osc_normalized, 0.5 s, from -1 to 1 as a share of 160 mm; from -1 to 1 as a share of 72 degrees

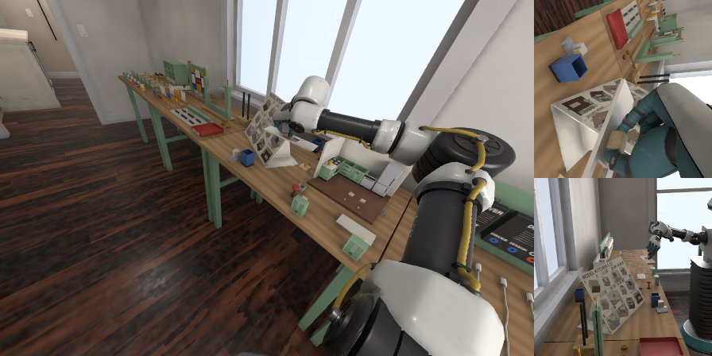R 522 -589 243, 9 -57 -82, 99 11 3, 9, tips 15 30 124, 15 64 125, 7 45 62, -10 42 57, -22 42 51. Base. Head -45 30. Camera 145 -70 503, 51 -61 -61, -70 -71 13

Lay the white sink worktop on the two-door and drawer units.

[-0.041, -0.026, 0.123, 0.002, 0.001, 0.003, 1.00, 0.000, 0.000, 0.000, 0.000, 0.000, 0.000, 0.000, 0.000, 0.000, 0.000, 0.000, 0.000, 0.000, 0.000, 0.000, 0.000, 0.000, 0.000, 0.000, 0.000]
